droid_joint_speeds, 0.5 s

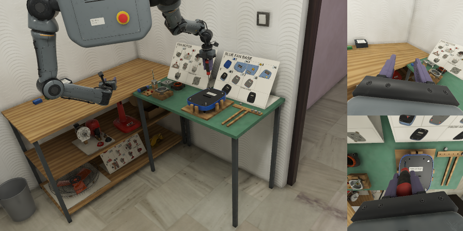R joints 51 5 63 39 70 -45 109, 504 -508 231, 0 0 -100, -71 -71 0, 30. L joints -5 18 -55 80 52 9 -155, 459 118 272, 99 -8 -6, -8 -100 0, 50. Torso joints 745. Base. Camera -1214 -107 933, 86 -7 -51, -14 -98 -11

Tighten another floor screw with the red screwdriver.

[0.04, -0.01, 0.10, 0.01, 0.02, 0.09, 0.28, 1.00, 0.00, 0.00, 0.00, 0.00, 0.00, 0.00, 0.00, 0.47, 0.000, 0.000, 0.000, 0.000]
